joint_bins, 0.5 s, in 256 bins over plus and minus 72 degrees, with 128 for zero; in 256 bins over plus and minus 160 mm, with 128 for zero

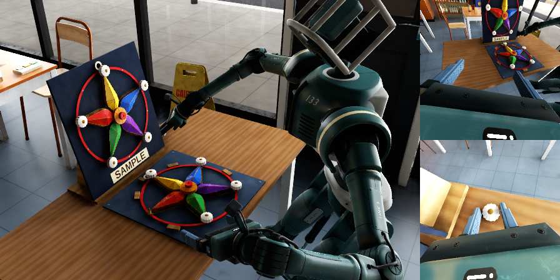R joints 66 67 -93 82 -137 28 57, 583 -471 19, 69 -11 -71, -17 -99 -1, 42. L joints 5 62 28 91 -59 85 -64, 437 421 289, 50 -79 -36, -87 -48 -13, 110. Torso joints 364. Base. Camera 475 1157 975, -5 -85 -53, -100 7 -1

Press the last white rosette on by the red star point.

130 129 128 130 130 130 126 63 128 128 128 128 128 128 128 255 128 128 128 128
